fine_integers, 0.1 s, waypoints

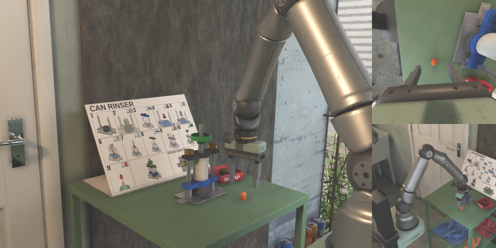R 462 -146 61, 0 0 -100, 98 19 0, 68. Camera -201 701 450, 72 -67 -20, -68 -73 1
46165,-14554,6108,19961,24252,-13,6797

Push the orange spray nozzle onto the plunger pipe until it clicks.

46215,-14620,5418,19923,24269,-11,6798
